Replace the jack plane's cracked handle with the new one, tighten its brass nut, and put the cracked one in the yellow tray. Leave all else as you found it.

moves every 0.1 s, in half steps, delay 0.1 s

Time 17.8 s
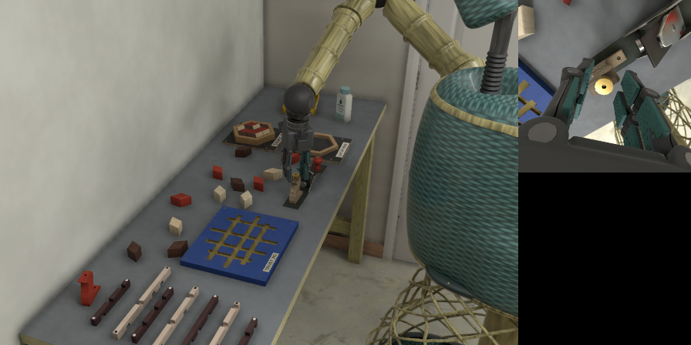C530 R525717614499600500599501516038e590603699

R499500498500606500500
R499500498500608500500e501454462
R502498499500608500500
R500500500500608500500e501452455
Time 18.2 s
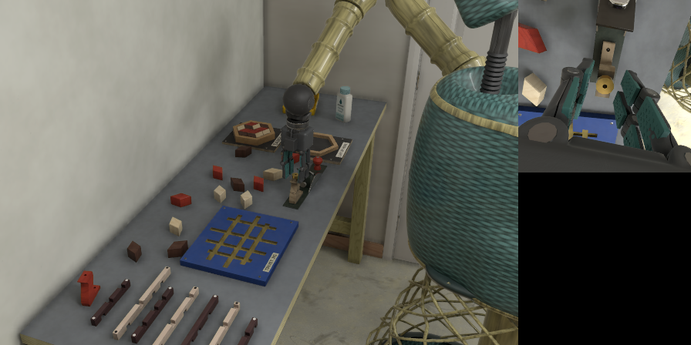C530 R525717614500600500580500439038e590593691

R500498500498608501500
R500498500498606501500e502448445
R502498499499606498500
R501500497499608498500e499450431
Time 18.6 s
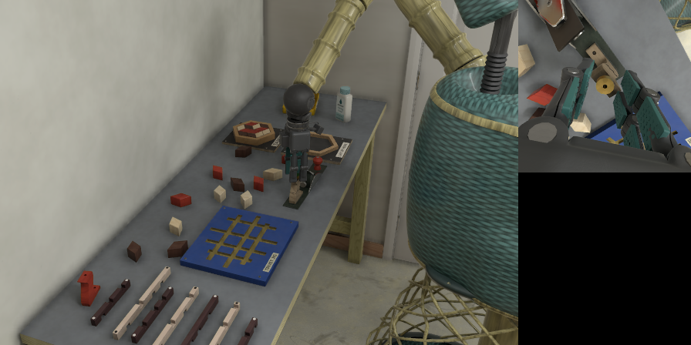C530 R525717614500600500500500400038e591579676

R499500498500608500500
R500500500500606500500e501450420
R502498499500606500500
R499500498498608501500e500458414
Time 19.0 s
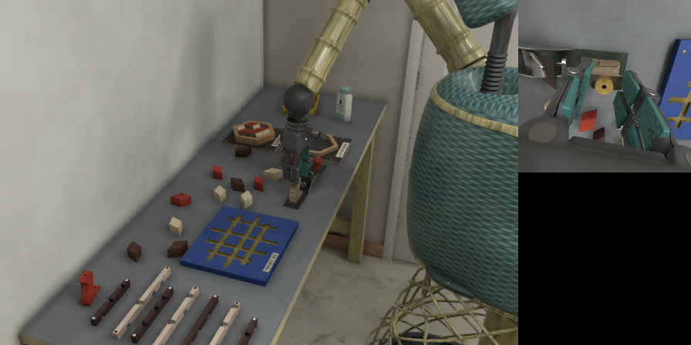C530 R525717614500600500434500425038e591571663

R499500498498608501500
R500500500499606498500e497468413
R500498500499606498500
R499500498500606500500e499476412
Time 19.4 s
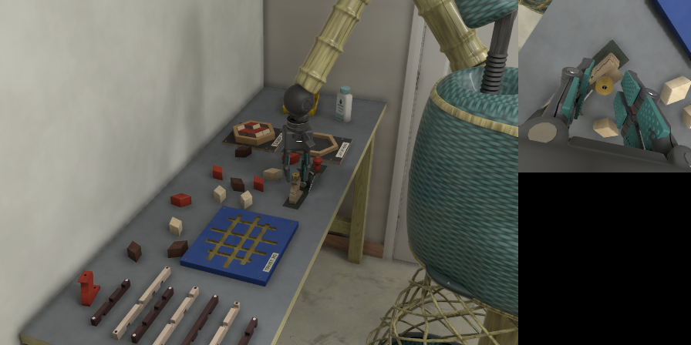C530 R525717614500600500400500498038e590562643

R502500499500606500500
R502500499500606500500e497486416
R500500500500600500500
R500500500500586500500
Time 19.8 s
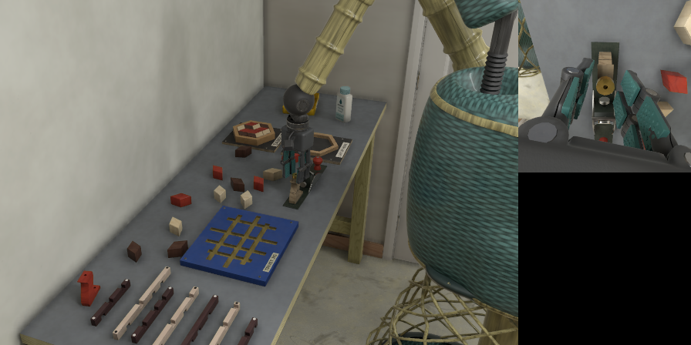C530 R525717614500600500438500578038e589557620

R500500500500542500471
R500498500500478500500
R500500500500430500500e503504561
R501500502500404500500
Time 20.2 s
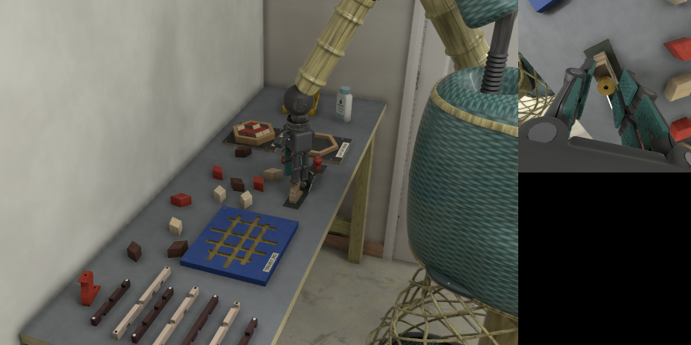C530 R525717614500600500448500585019e590558620

R500500500500394500500e502514590
R500500500500392500500
R500500500500392500500e502522597
R500500500500392500500
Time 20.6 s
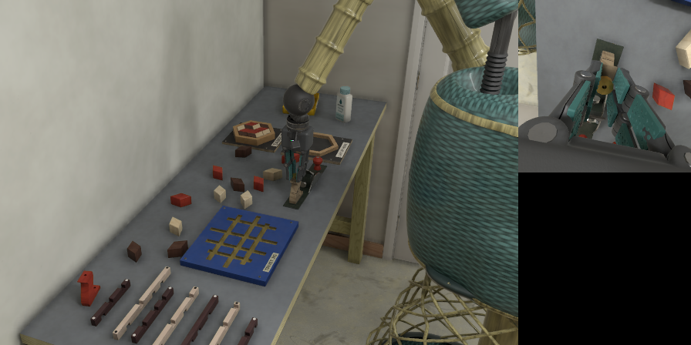C530 R525717614500600500405500532019e590560634

R500500500500392500500e502534601
R500500500500394500500
R500500500499394498500e501546599
R500500500499392498500
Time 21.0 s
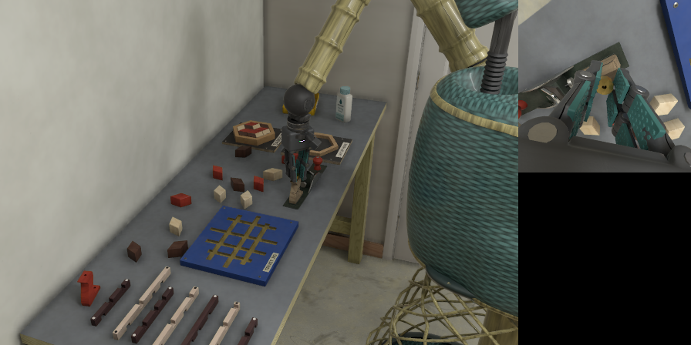C530 R525717614500600501417500444019e591569659

R500500500500392500500e500554591
R500500500500394500500
R500500500500394500500e499558577
R500500500500394500500
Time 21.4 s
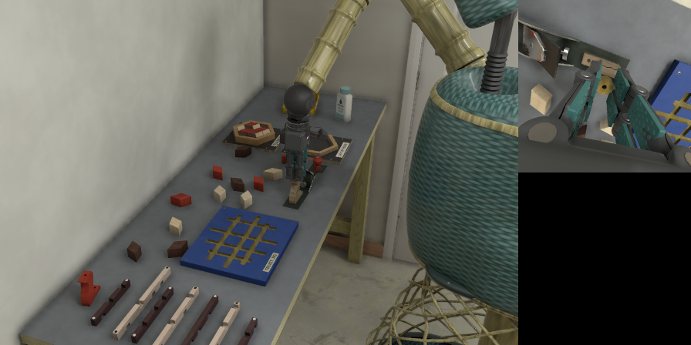C530 R525717614500600500475500403018e591577673

R500502500500392500500e498558564
R500502500500392500500e498558559
R500502500502394499500e496556551
R500502500502394499500
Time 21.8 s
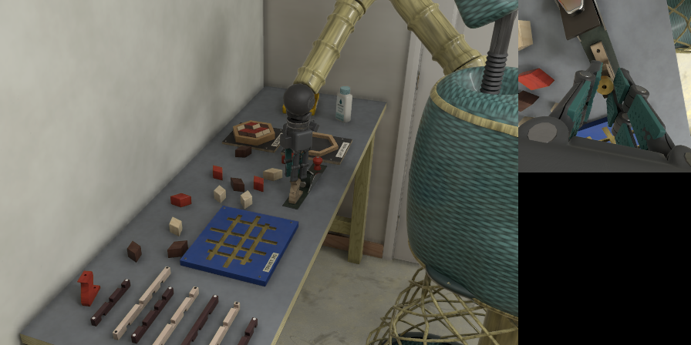C530 R525717614500600500562500422018e590592690

R502502499500392500500e497548539
R502502499500392500500e498548536
R502502499500394500500e498546532
R502502499500396500500e498544529
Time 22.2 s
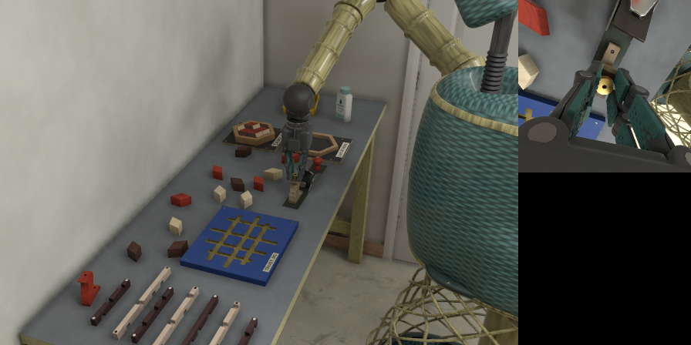C530 R525717614500600500598500482018e590600697

R502502499502398499500e496540525
R502502499503398501500
R502502499500398500500e498536520
R502502499500398500500e499540522
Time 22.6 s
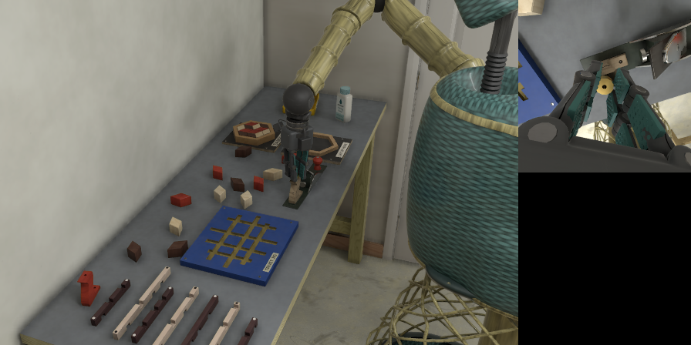C530 R525717614500600500576500565018e590611703

R502502499502398499500e497536518
R502502499502398499500
R502502499502398499500e498530515
R503502501502396499500
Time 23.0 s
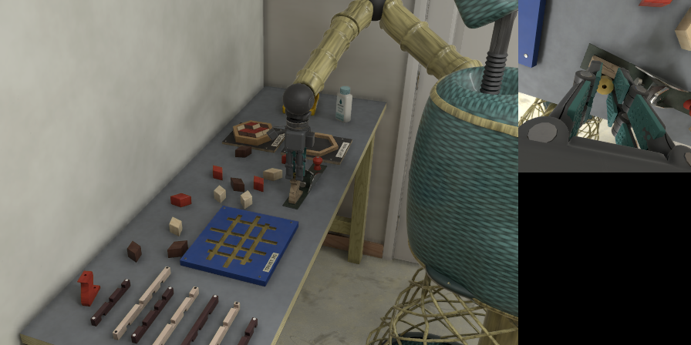C530 R525717614500600500518500598018e590616706

R503502501502398499500e498528513
R503502501503410501500
R503502501503426501500e497520507
R503502501502456499500
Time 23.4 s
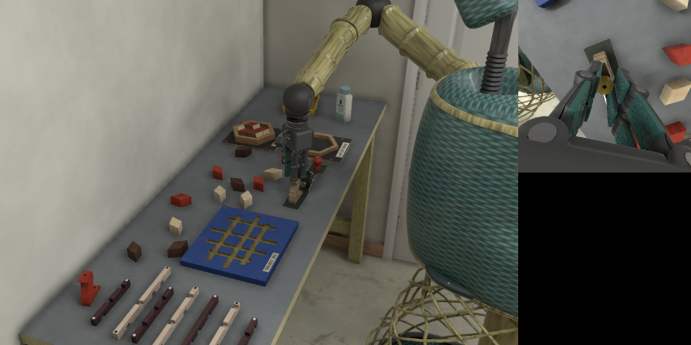C530 R525717614500600499446500584018e590622709

R503502501502484499500
hold
hold
R500500500500500500500
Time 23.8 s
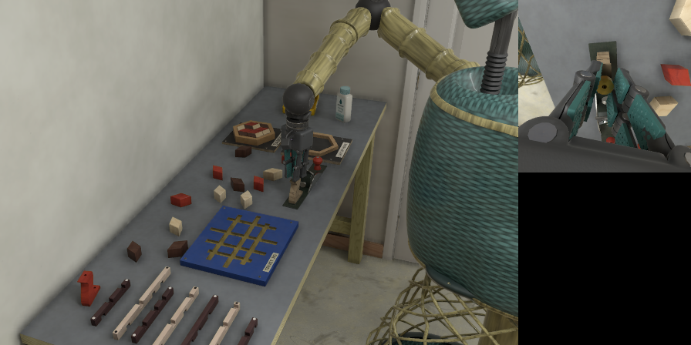C530 R525717614500600499430500571018e589624710

hold
hold
hold
R501500502500534500519
R503502501500568500500e498482489
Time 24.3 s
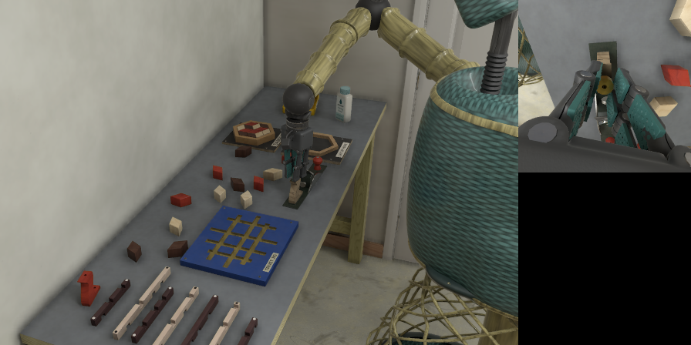C530 R525717614500600499432500573018e589625710

R503502501500590500500
R502500499500600500500e499472487
R501498497500602500500
R501500497499602498500e501472486
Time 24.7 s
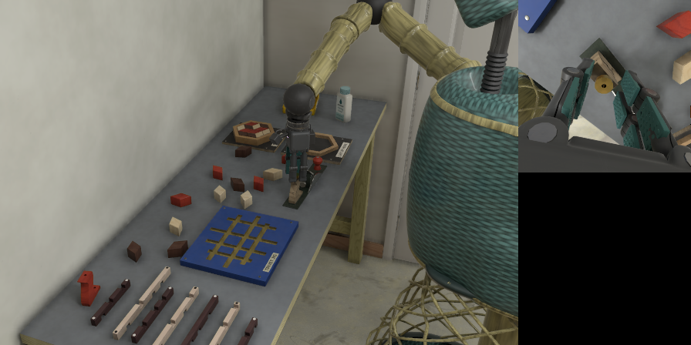C530 R525717614500600500494500600038e590619708

R499498498498602501500
R500498500500602500500e502468485
R501496497500602500500
R499500498500602500500e499470482
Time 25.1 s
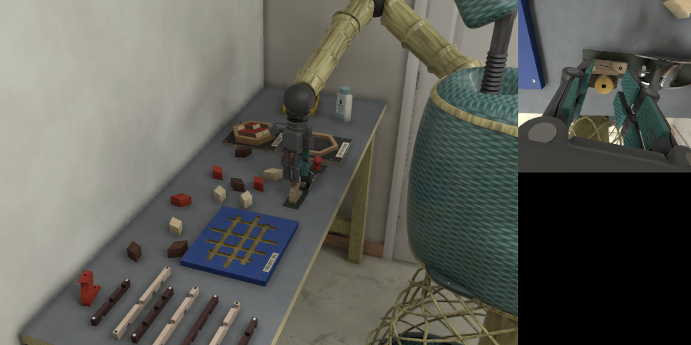C530 R525717614500600500566500575038e590612704

R499500498498602501500
R500500500498602501500
R500498500498604501500e503460473
R501498497499606498500
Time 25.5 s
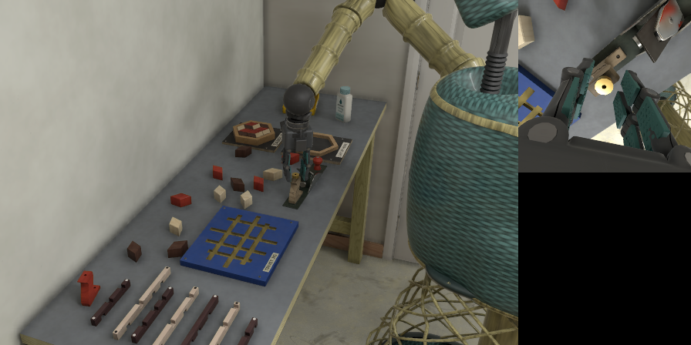C530 R525717614499600500600501506038e590604699

R500500500499606498500e500458469
R500498500500608500500e501458467
R501498497500608500500
R499498498498606501500e503450454
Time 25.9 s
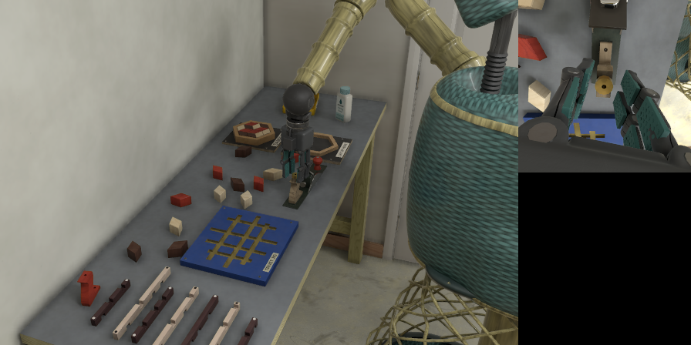C530 R525717614500600500573500431038e590595692

R499500498498606501500e503452454
R500500500499608498500
R500500500499608498500e499448440
R501498497500608500500e502448436
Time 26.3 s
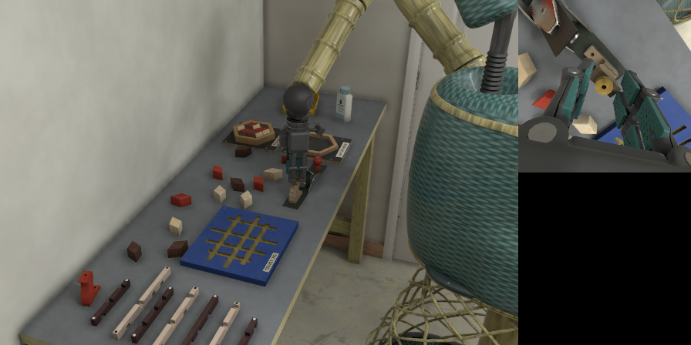C530 R525717614500600500489500401038e590581678

R502498499500606500500
R500500500500606500500e501448423
R499500498500608500500
R500500500500608500500e501454416
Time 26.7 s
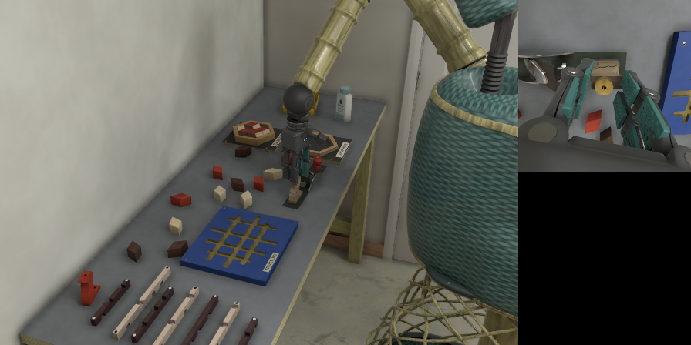C530 R525717614500600500426500432038e591572665

R500498500500606500500
R502500499498606501500
R501500497498606501500e499470412
R501500497499606498500
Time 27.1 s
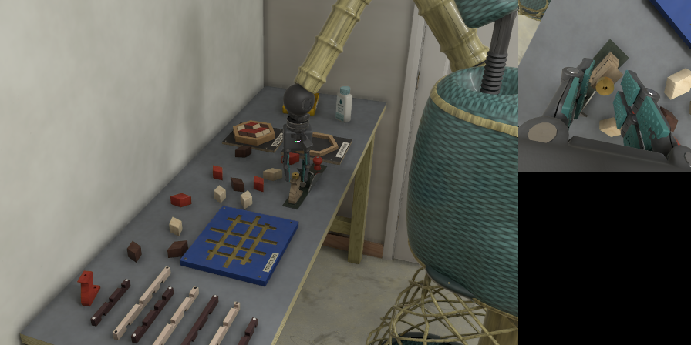C530 R525717614500600500400500508038e590563645

R500500500499608498500e498480415
R500500500500608500500
R500498500500598500500e498488422
R500498500500584500500
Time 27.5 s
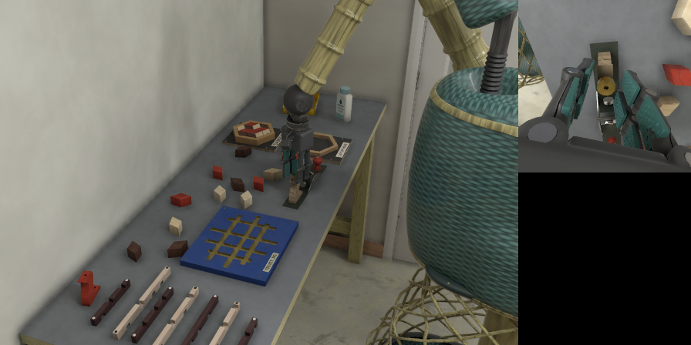C530 R525717614500600500438500578038e590558626

R500500500500542500471
R502502499500480500500
R500500500500430500500e502506559
R502500499500404500500
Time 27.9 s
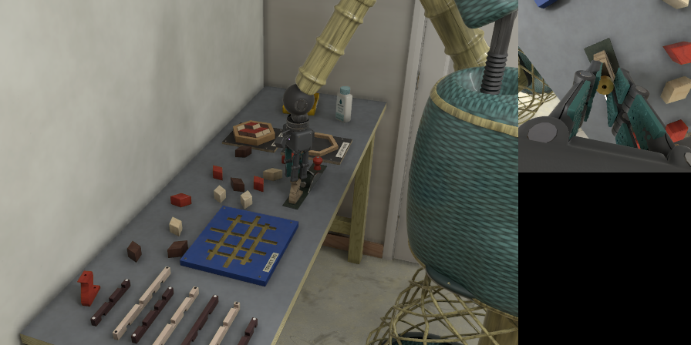C530 R525717614500600500448500586018e590557619

R500500500500394500500e503514591
R499500498500390500500
R500500500500390500500e501526599
R500500500500392500500
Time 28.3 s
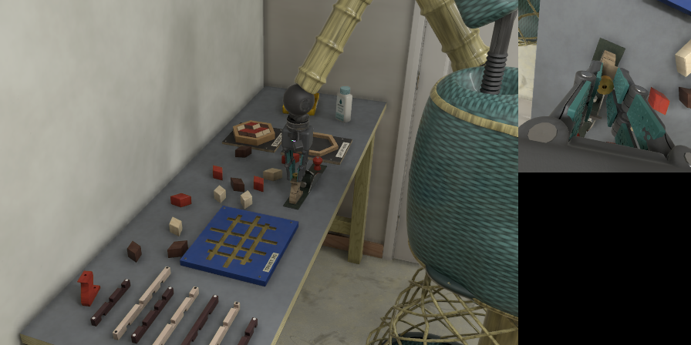C530 R525717614500600501402500522018e590560636

R500500500500392500500e503538603
R500500500500392500500
R500500500499392498500e500548598
R500500500499394498500e499554596
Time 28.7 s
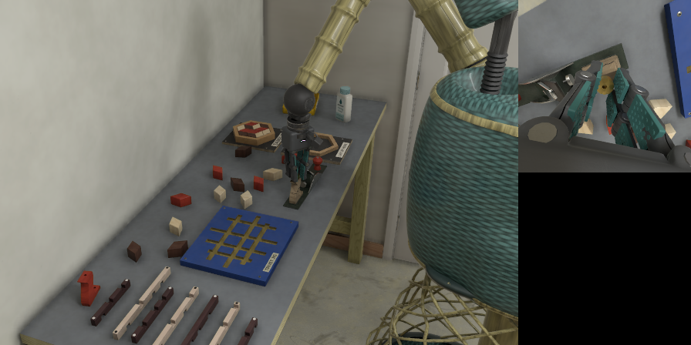C530 R525717614500600501418500443018e591568657

R500500500500394500500
R500500500500392500500e500558582
R500500500500392500500
R500500500500394500500e499558568
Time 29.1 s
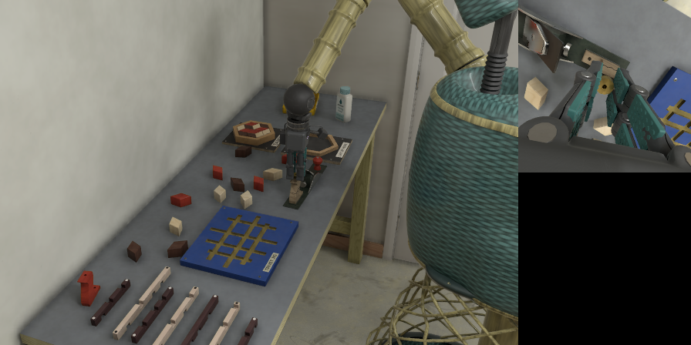C530 R525717614500600500485500401018e591579676

R500500500500394500500
R500500500502392499500e498556555
R500500500502392499500
R500500500500392500500e499550542
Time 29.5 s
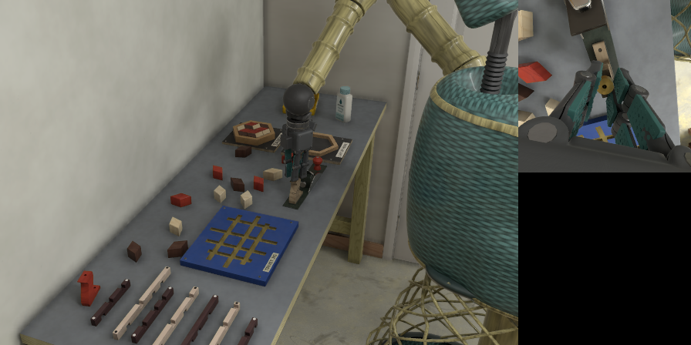C530 R525717614500600500570500429018e590594691

R502502499500392500500e498550540
R503502501502394499500e498548536
R503502501502394499500
R503502501500396500500e499540526
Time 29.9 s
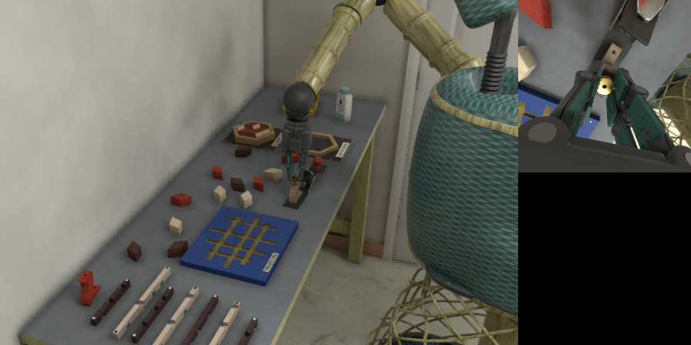C530 R525717614500600500600500492018e590602698

R503502501500398500500e498540524
R503502501503398501500e497538523
R503502501503398501500
R503502501502396499500e497536518
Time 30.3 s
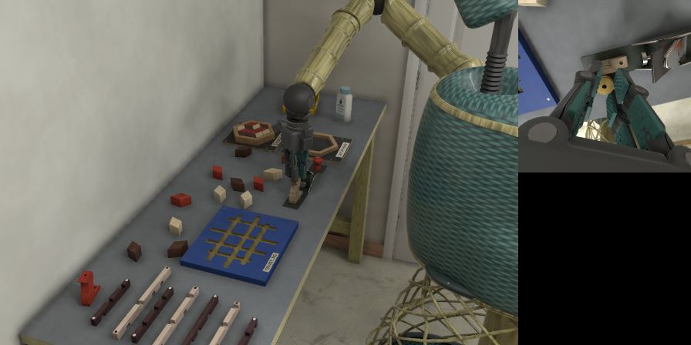C530 R525717614500600500576500565018e590610703

R503502501502396499500
R503502501502398499500e498530515
R503502501502398499500
R503502501502398499500e498528513
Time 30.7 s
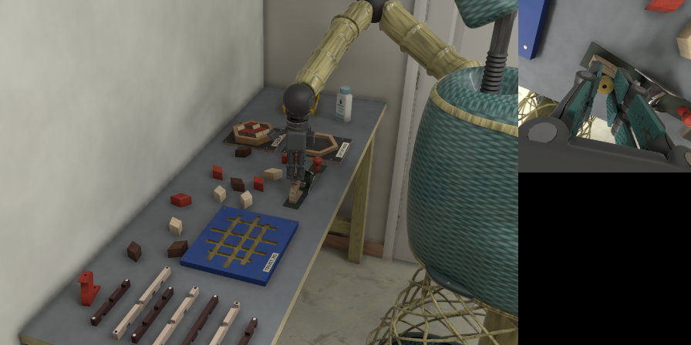C530 R525717614500600500508500600018e590618707

R503502501503400501500
R503502501503408501500e498524508
R503502501503424501500
R503502501502456499500
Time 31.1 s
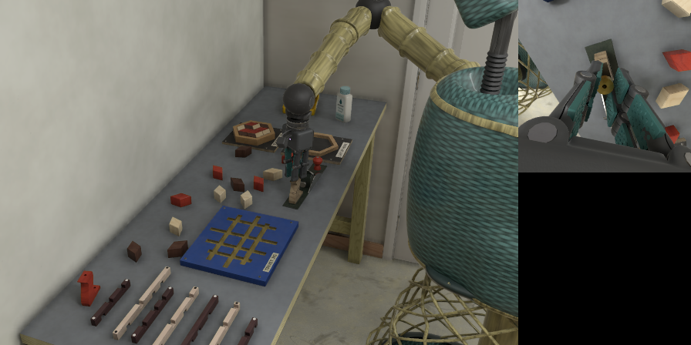C530 R525717614500600499440500580018e590624710

hold
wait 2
R500500500500500500500
hold
hold
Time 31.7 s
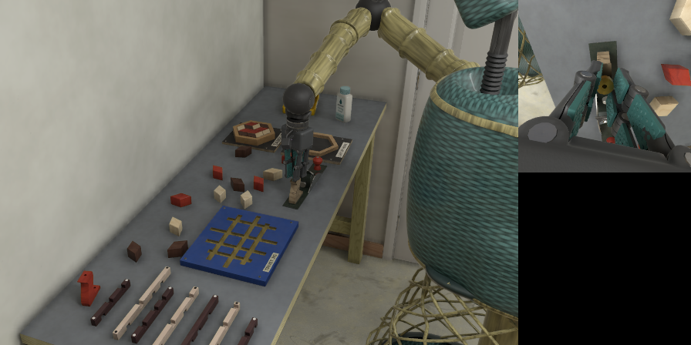C530 R525717614500600499430501572018e590625710

hold
R500500500500500500500
hold
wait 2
R500500500502534499520
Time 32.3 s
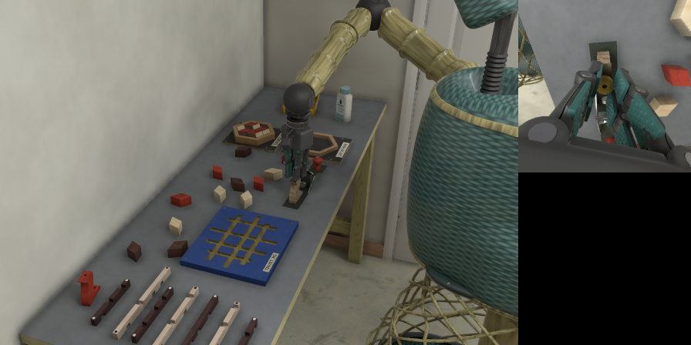C530 R525717614500600499430501571018e590625710

R502502499502568499500e497482490
R502500499500588500500
R502500499500598500500e502472487
R501498497500602500500
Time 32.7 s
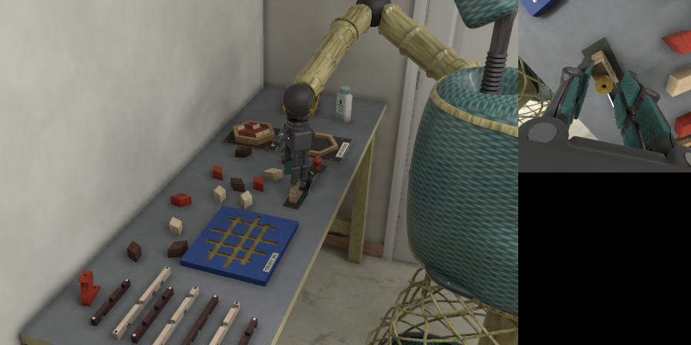C530 R525717614500600500475500597038e590621709

R499500498500602500500e501470486
R499498498498604501500
R500498500498604501500e502468485
R500498500500602500500
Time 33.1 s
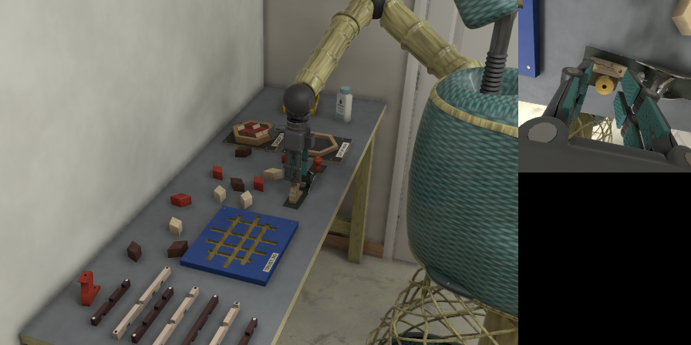C530 R525717614500600500551500586038e590614705

R499500498500602500500e500468481
R499498498500602500500
R500498500500602500500e501464478
R501498497498604501500
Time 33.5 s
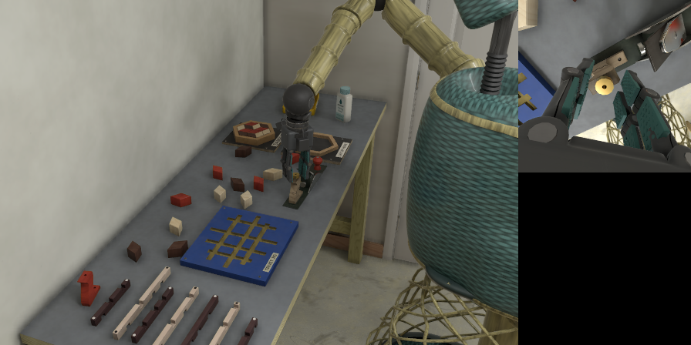C530 R525717614500600500597500526038e590606701

R501500497498606501500e502458471
R500500500499606498500
R500500500499606498500e502456464
R499498498500608500500
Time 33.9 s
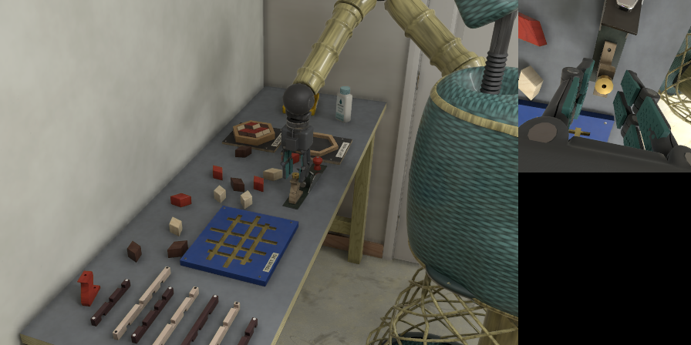C530 R525717614500600500585500448038e590597694

R499498498500608500500e502450457
R499498498498606501500
R500500500498606501500e503450450
R502500499500608500500
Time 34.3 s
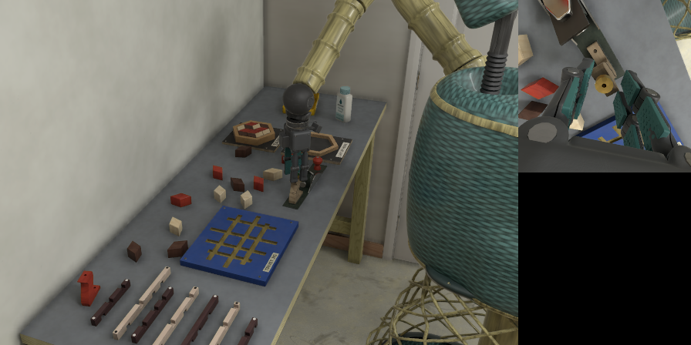C530 R525717614500600500520500402038e591586684

R502500499500608500500e501448434
R499498498500608500500
R500498500497608499500e502450425
R500498500497606499500e502454422
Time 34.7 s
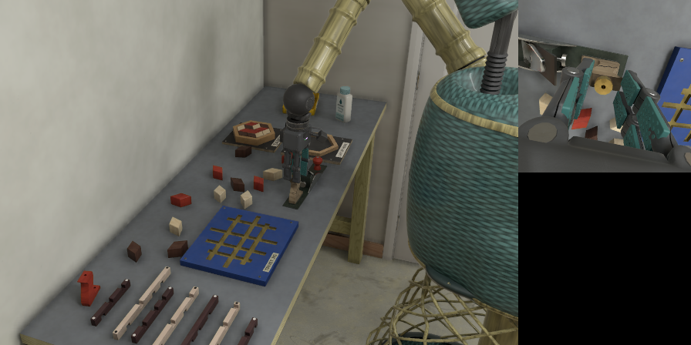C530 R525717614500600500441500419038e591575669

R500500500500606500500e501456416
R500500500500606500500
R501500497500606500500e497464409
R501500497499608498500
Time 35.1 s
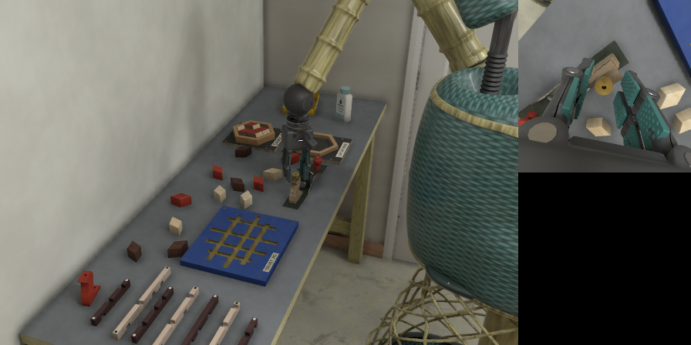C530 R525717614500600500401500487038e591565651

R500500500499608498500
R500500500500606500500e499480412
R502498499500606500500
R502500499500598500500
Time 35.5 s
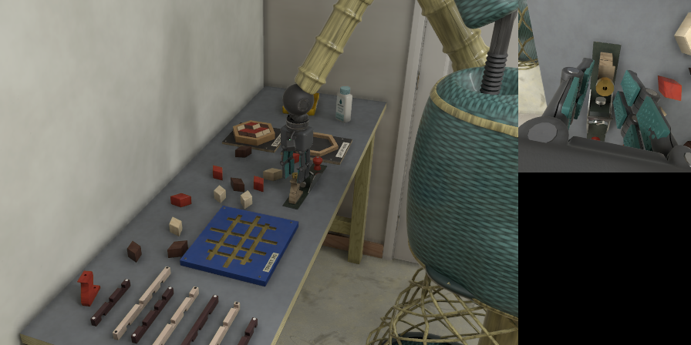C530 R525717614500600500424500565038e590559631

R499500498500586500500e498492434
R500500500500542500471
R501500502500478500500
R501500502500430500500
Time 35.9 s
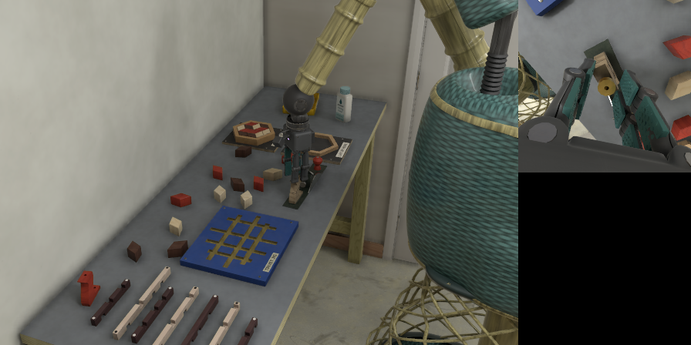C530 R525717614500600500459500591026e590557618

R501500497500404500500e502510578
R499500498500394500500
R499500498500392500500e502520594
R499500498500392500500
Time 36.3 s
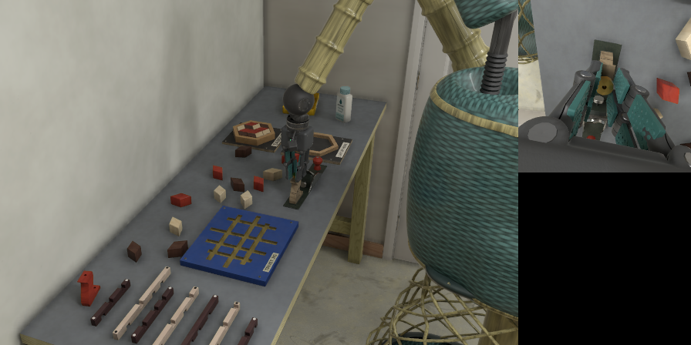C530 R525717614500600500409500542019e590559632

R499500498500392500500e502530601
R497500499498392501500
R498500501497392499500
R498500501500392500500e502548597
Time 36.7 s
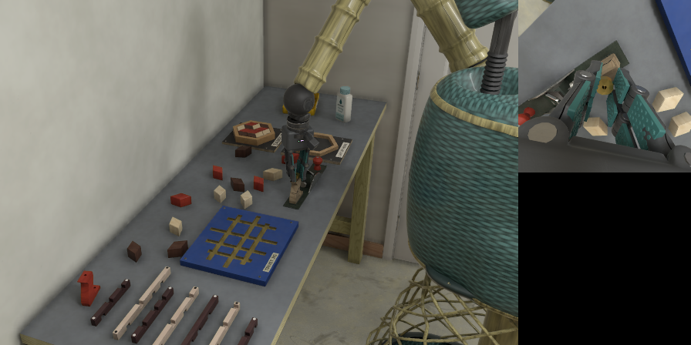C530 R525717614500600500412500453019e591568657

R500500500500392500500
R500500500500392500500e500554586
R499500498500392500500
R499500498500392500500e500558574
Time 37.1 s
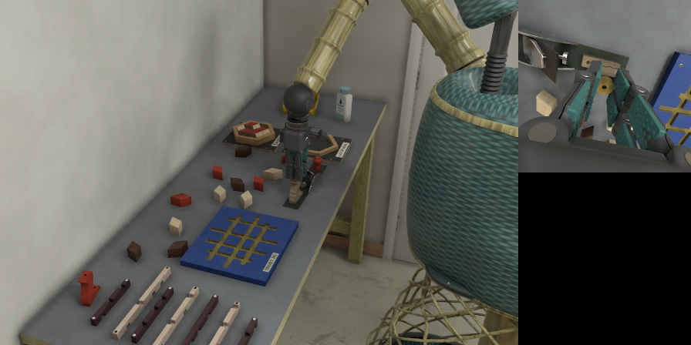C530 R525717614500600500475500403018e591579675

R499500498500392500500
R500500500500394500500e499556561
R500500500500394500500
R499500498500392500500e496552549
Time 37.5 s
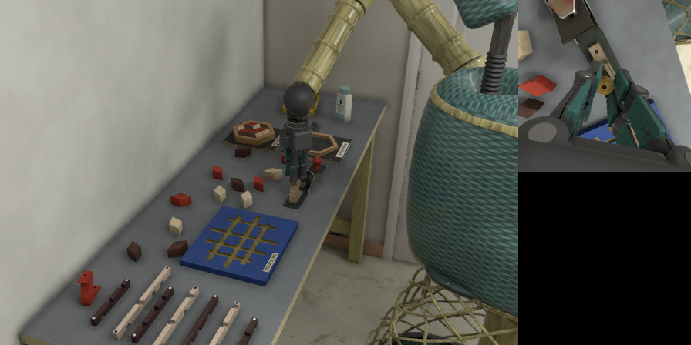C530 R525717614500600500545500411018e591588686

R499500498501392502500e498552543
R499500498501392502500e497550539
R500502500500392500500
R500502500500394500500e498542529
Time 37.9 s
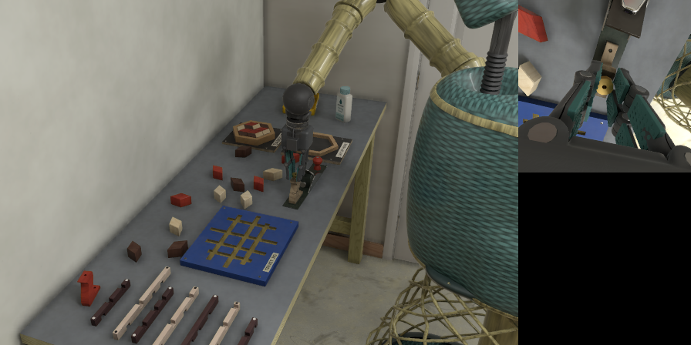C530 R525717614500600500598500482018e590601697

R500502500501396502500e498544529
R500502500501398502500
R502502499501398502500e499536522
R502502499501398502500e499540522
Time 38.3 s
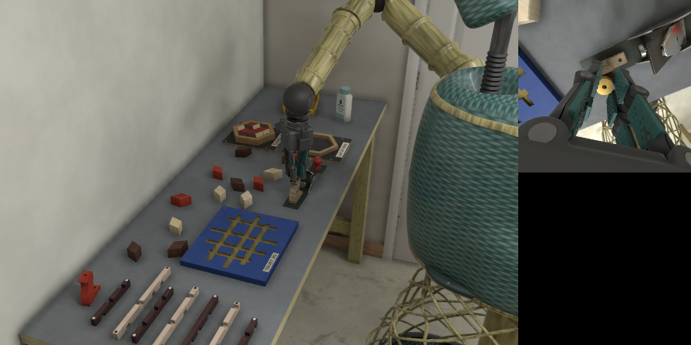C530 R525717614500600500587500549018e590608702

R502502499500398500500
R502502499500398500500e499534517
R502502499502396499500e497538518
R502502499502396499500
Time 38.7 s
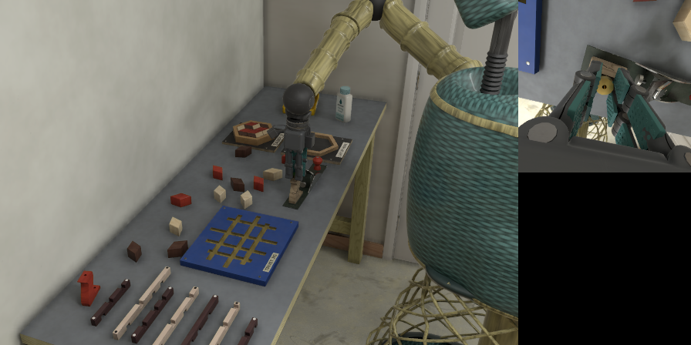C530 R525717614500600500527500596018e590616706

R502502499502398499500e498526513
R503500501502400499500
R503500501502410499500e499524510
R503498501503424501500
